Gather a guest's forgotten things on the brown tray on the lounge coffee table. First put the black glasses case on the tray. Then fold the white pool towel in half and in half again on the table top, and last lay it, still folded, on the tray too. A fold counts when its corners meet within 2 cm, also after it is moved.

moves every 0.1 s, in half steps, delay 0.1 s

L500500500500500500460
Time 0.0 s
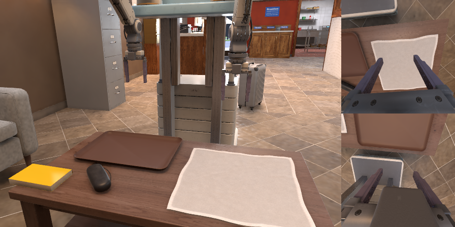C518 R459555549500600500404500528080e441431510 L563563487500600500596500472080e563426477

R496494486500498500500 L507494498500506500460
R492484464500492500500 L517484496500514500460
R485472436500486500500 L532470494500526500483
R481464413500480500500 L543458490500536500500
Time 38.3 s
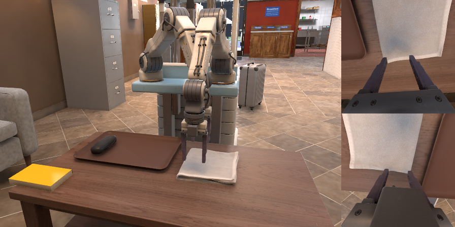C518 R529605486500600500404500528050e507485527 L519606447500600500596500472057e538489494

hold
R501528496 L497528500500498500492
R502554491 L493554502
R501572493498500496500 L492572503500500500500
R500566494497500492500 L494566500
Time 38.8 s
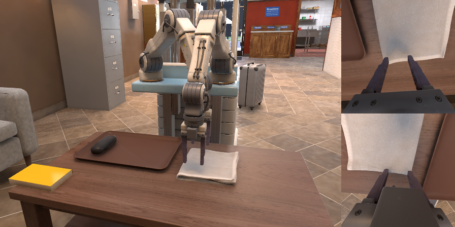C518 R530610486500600500404500528050e508488525 L518610447500600501596500472049e537492492

R500546497497500492500 L497546500
R501526499 L500526500
hold
hold
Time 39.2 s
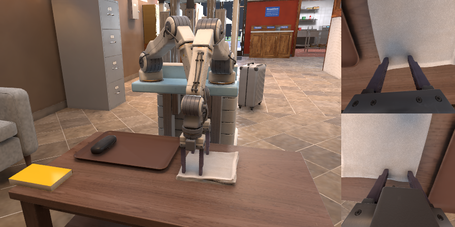C518 R530619485504600499404504528050e508494521 L518619447500600500596500472049e535498490

hold
hold
R500502500500500500490 L500504500500500500490
R500502500500500500490 L500504500500500500490
R500502500501500499490 L500504500500500500490
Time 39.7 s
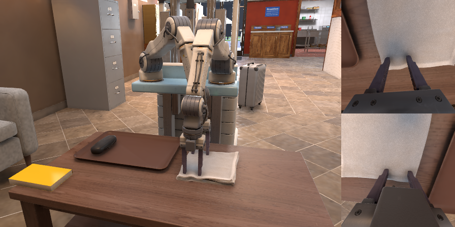C518 R530619485504600498404504528040e508494521 L518619447500600500596500472040e535498490

R500502503501500499490 L500502500500500500490
R500502503500500500490 L501502501500500500490
R500502503500500500490 L501502501500500500490
R499502501500500500490 L501504501500500500490
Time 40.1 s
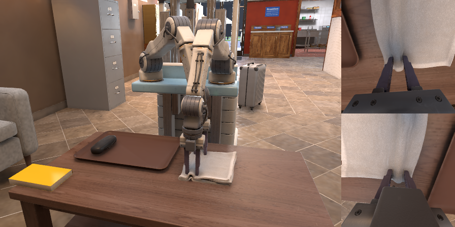C518 R530619485504600498404504528022e508494521 L518619447500600500596500472022e535498490

R499502501500500500490 L500504500500500500490
R499502501500500500490 L500504500500500500491
R500502503501500501492 L500504500500500500491
R500504503501500501492 L500504500500500500492
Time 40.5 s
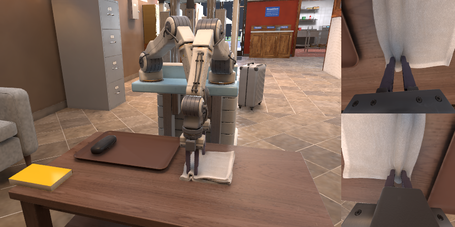C518 R530619485504600498404504528015e508494521 L518619447500600500596500472015e535498490

R500504503501500501493 L500504500500500500492
R500504503501500499493 L500504500500500500493
R500502503501500499493
hold
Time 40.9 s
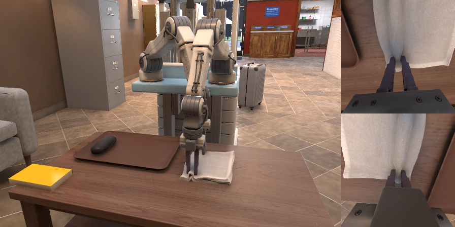C518 R530619485504600498404505528014e508494521 L518619447500600500596500472015e535498490

hold
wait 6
R491476508503500503500 L492476506
R480450517503500505500 L481450512501500499500
R455428535506500505500 L455428530504500498500
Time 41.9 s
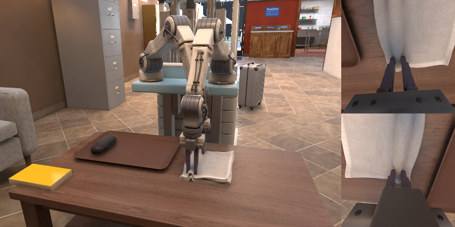C518 R528615486503600499404503528014e507491522 L516616448500600500596500472014e535496491

R432428549509502505500 L430426545507500498500
R409444566511502502500 L407442562507500498500
R397468574511500499500 L395464573510500498500
R390488582513500498500 L388486577510500498500
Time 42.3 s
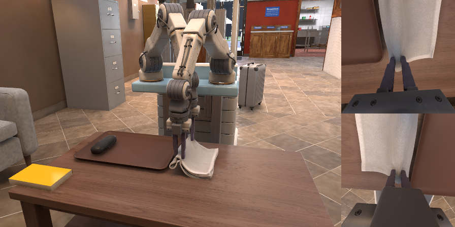C518 R514605496502600504404501528014e498479528 L502605458502600505596500472014e528489499

R389500580513500498500 L386498578510500498500
R387506579510500498500 L383506575510500498500
R385510572508500499500 L381508568507500498500
R382514561506500500500 L379514558506500500500
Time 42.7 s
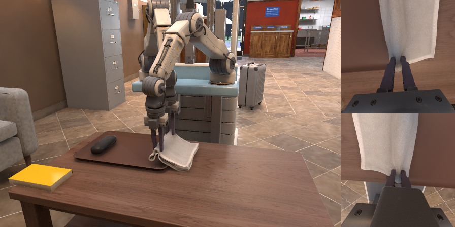C518 R496605507504600509404501528014e489474529 L484605470503599510596500472014e519492504

R382518548 L379518545
R393522539 L389520535
R407524532 L403522528
R426530526 L422526522
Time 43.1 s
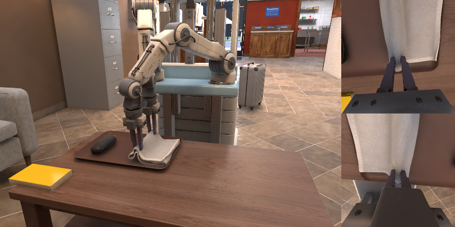C518 R474608516504599511404501529014e473474528 L462609478504599512596500472014e505503509

R440534519 L439532515
R454538515 L453536511
R461538514 L461536508
R475528510 L473526506
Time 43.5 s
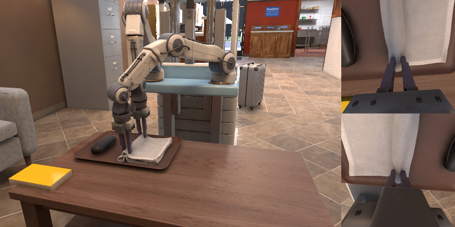C518 R466614519504599511404500528014e466477525 L454614481504599512596500472014e501510510

hold
hold
hold
hold
R496504502503500500540 L493500499500500500540
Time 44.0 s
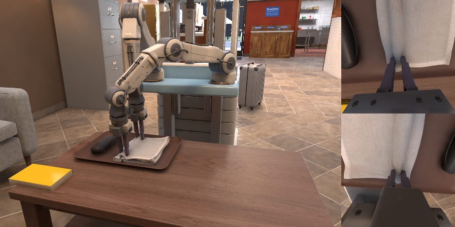C518 R463616520503599511404500528014e463480523 L451617482503599512596500472014e499514511

R490504505503500500540 L487502499500500500540
R485506505500500500536 L485504502500500500528
R483504504500500500500 L485504505
R483504504 L483504507
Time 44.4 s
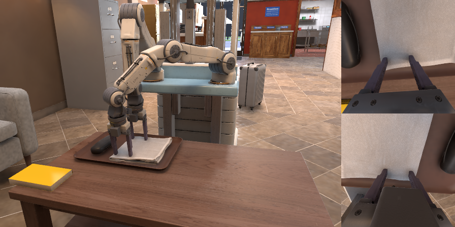C518 R462617520504599512404500528056e462481523 L450617482503599512596500472056e498516511

R485500502 L485500505
R490490502 L489490503
R494476500 L494476500
R497450500 L497450500
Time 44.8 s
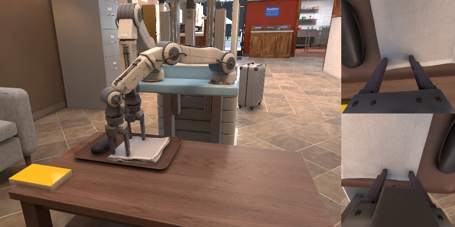C518 R459616521504599512404500528056e459481524 L447617483504599512596500471056e497518512

R499426499 L499426499
R500406500 L500404500
R500398500 L500398500
R500402500 L501400501
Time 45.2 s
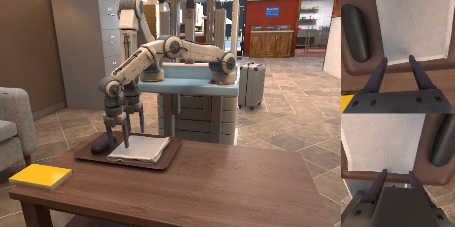C518 R459603521504599512404500529056e463468537 L447603483503599512596500472056e499508514

R500414500 L500416500
R500446500 L500446500
R500474500
L500494500
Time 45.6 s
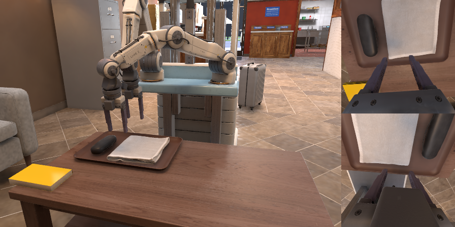C518 R459589521504599512404500529056e465461547 L446590483503599512596500472056e501502515

hold
hold
hold
hold
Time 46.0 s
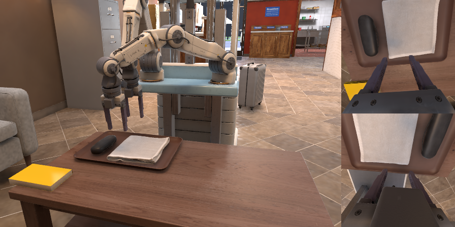C518 R459589521504599512404500529056e465461547 L446589483503599512596500472056e501502515

hold
hold
hold
hold
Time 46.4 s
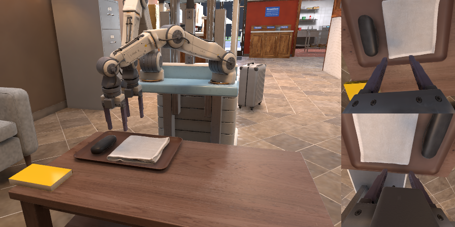C518 R459589521504599512404500529056e465461547 L446589483503599512596500472056e501502515

done
